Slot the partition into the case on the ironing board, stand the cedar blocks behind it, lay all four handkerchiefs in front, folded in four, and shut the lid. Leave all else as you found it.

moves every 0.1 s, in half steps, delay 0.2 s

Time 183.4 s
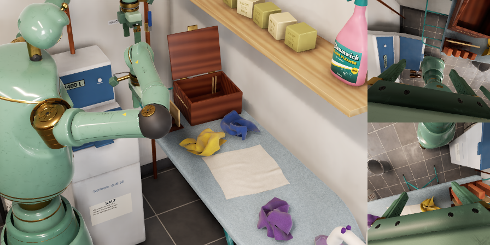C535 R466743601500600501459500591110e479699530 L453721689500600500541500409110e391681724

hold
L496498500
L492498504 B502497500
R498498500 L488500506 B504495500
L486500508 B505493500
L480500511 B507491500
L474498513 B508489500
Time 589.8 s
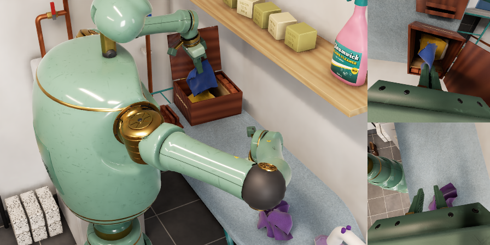C535 R547754535492590543589488543026e538680445 L514741669522597514462496592003e434705680

L496502508
hold
hold
hold
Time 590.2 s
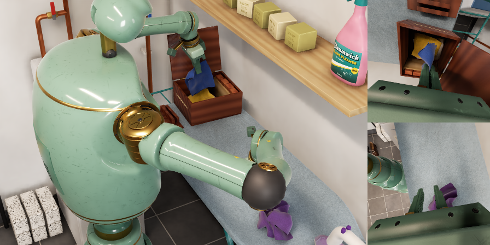C535 R547754535491590543589488543026e538680445 L513744673520597515462494592003e432706680

hold
hold
hold
hold
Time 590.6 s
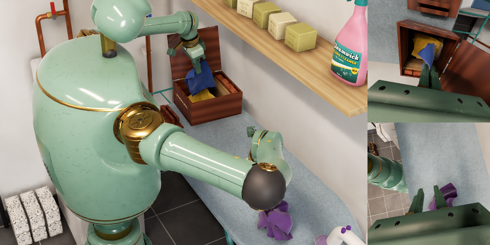C535 R547754535491590543589488543026e538680445 L513744673520597515462494592003e432705680

hold
L500500500
hold
hold
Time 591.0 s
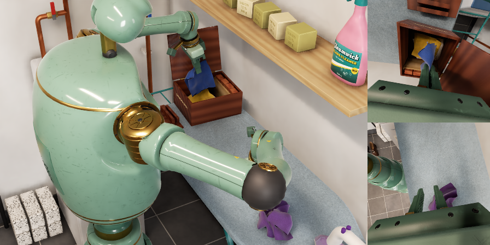C535 R547754535491590543589488543026e538680445 L513744673520597515462494592003e432706680

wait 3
L498504506502500504500
L498510512504498506500
L498514514506498506500
L498516516508498506500
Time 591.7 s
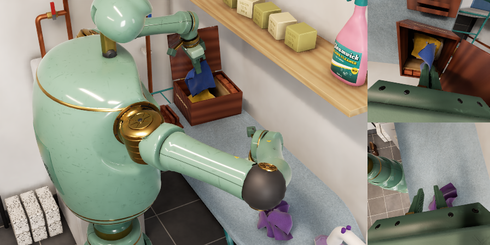C535 R547754535491590543589488543026e538680445 L513744674519597515462493592003e433706679

L498518518508498508500
L498518518506498508500
L498522518508498510500
L498524518508498512500
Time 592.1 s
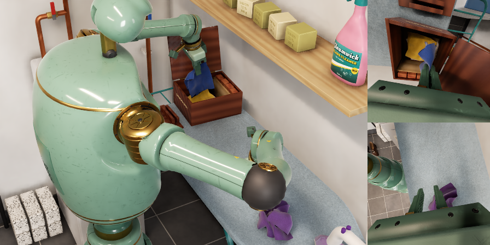C535 R547754535492590543589488543026e538680445 L512748677513597520461486591003e434707679

L502528514508498514500
L506530508506498514500
L510528494504498512500
L514524482502498512500
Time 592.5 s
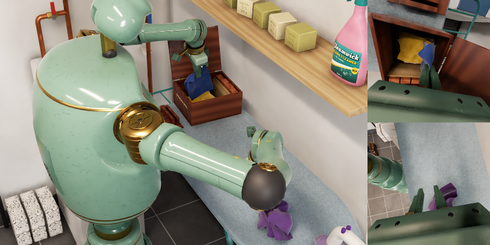C535 R547754535492590543589488543026e538680445 L512753681505597526461478590003e438709678

L513524474500500510500
L513522472498500506500
L511522472496500504500
L511522474496500504500
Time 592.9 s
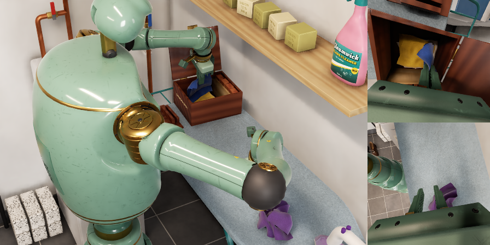C535 R547754535492590543589488543026e538680445 L515759678496596527463473589003e446712675

L509522476496500504500
L509522478496500504500
L508522482
L506520484496500502500
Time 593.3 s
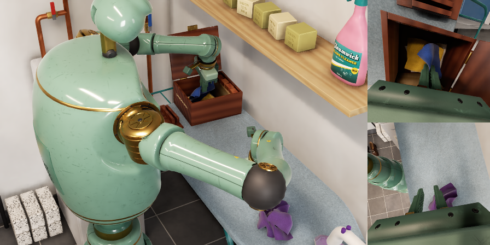C535 R547754535491590543589488543026e538680445 L518764673493597525463474589003e450714673

L504520486
L504520488498500500500
L504518490498500498500
L504516492
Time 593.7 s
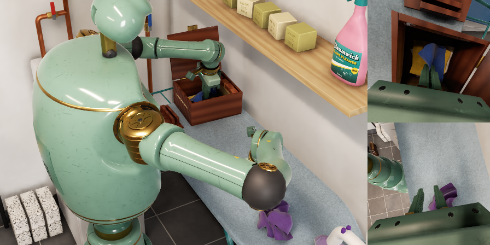C535 R547754535491590543589488543026e538680445 L519769669491597522464476590003e453717671

hold
hold
hold
hold
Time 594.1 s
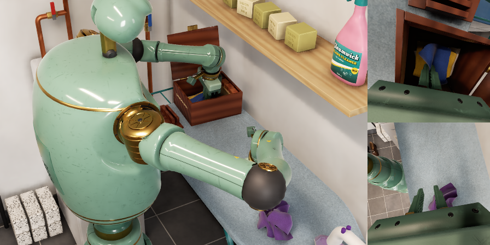C535 R547754535491590543589488543026e538680445 L520772667491597521464477590003e453719670

L500502498498500500500
L502502496
L502504494498502500500
L502504492498502498500
L502504492
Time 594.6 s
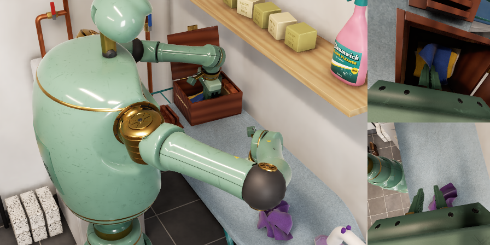C535 R547754535491590543589488543026e538680445 L520773667491597521464478590003e453719670

L502502494
L502500496498500500500
hold
hold
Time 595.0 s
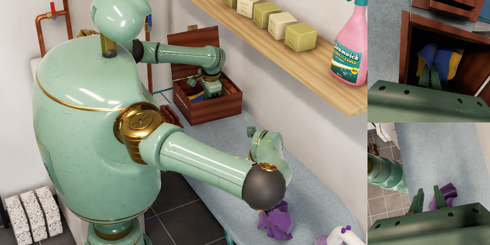C535 R547754535491590543589488543026e538680445 L521774666492598520464479591003e454720669

hold
hold
L500500498500500500508
L500498498500498498519
hold
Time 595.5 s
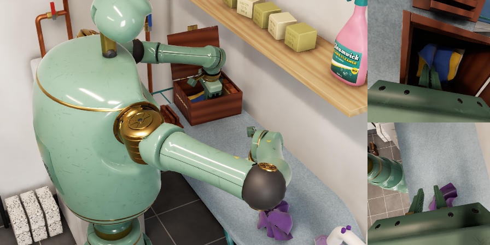C535 R547754535491590543589488543026e538680445 L521774665492598519464480591008e454720669

L498496498498500498500
L500490496
L500480494498500498500
L500472494496500496500
